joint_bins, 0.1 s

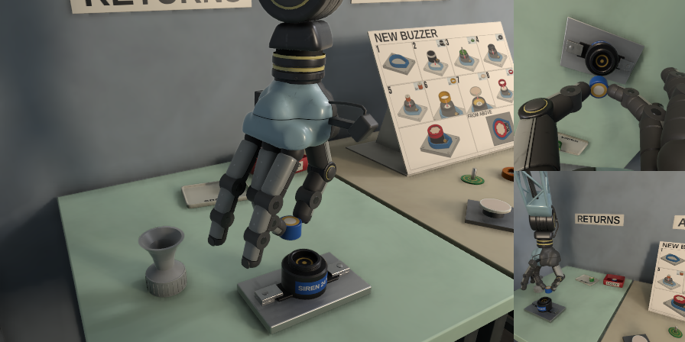R joints 62 36 68 133 -49 43 -68, 513 -34 105, 0 4 -100, -33 94 3, 23, tips 0 -25 175, 30 95 176, 0 21 177, -30 95 176. Torso joints 477. Camera 90 199 374, 84 -37 -39, -41 -91 -2

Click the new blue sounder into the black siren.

133 125 131 133 128 125 127 14 128 128 128 128 128 128 128 128 128 128 128 128 128
